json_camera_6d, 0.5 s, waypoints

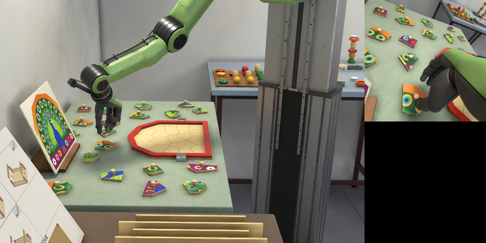R -252 20 1582, -16 91 38, 42 -28 86, 35, tips 15 22 124, 24 72 125, 6 71 125, -10 40 66. Base. Camera 1404, 1 -94 -34
{"arm": {"position": [-0.252, 0.020, 1.582], "rotation": [-0.891, -0.296, 0.343, 0.425, -0.281, 0.861], "gripper": 0.035, "thumb": [0.015, 0.022, 0.124], "index": [0.024, 0.072, 0.125], "middle": [0.006, 0.071, 0.125], "ring": [-0.010, 0.040, 0.066]}, "base": [0.000, 0.000, 0.000]}

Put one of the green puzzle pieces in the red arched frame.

{"arm": {"position": [-0.254, 0.045, 1.591], "rotation": [-0.884, -0.291, 0.366, 0.441, -0.257, 0.860], "gripper": 0.024, "thumb": [0.015, 0.029, 0.124], "index": [0.024, 0.066, 0.125], "middle": [0.006, 0.065, 0.125], "ring": [-0.010, 0.041, 0.066]}, "base": [0.000, 0.000, 0.000]}
